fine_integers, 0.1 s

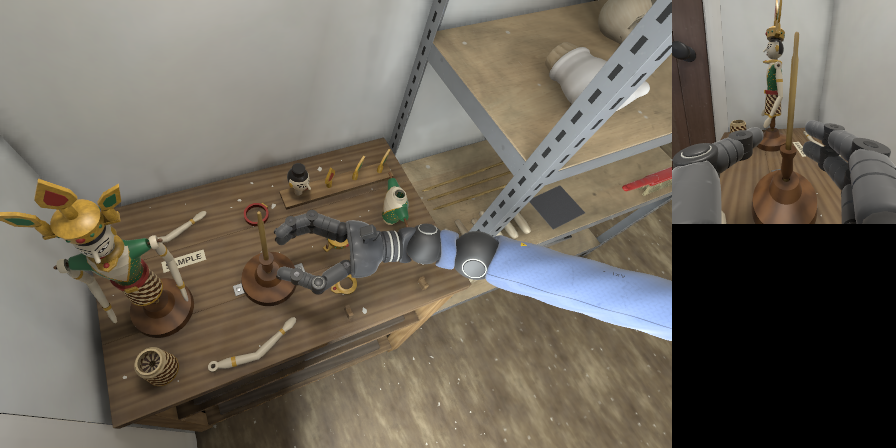R 827 0 146, 22 97 -2, 97 -22 -1, 53, tips 0 -39 177, 15 37 178, -15 37 178. Base. Camera 528 70 801, 44 -23 -87, -33 -94 9
82732,-20,14592,-13908,-11008,-13601,5309,0,-3885,17680,1517,3691,17809,-1517,3658,17830,0,0,0

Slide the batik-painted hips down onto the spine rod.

78765,1185,14685,-14873,-12368,-13067,6417,0,-4404,17627,1517,4288,17790,-1517,4266,17775,6,3,6
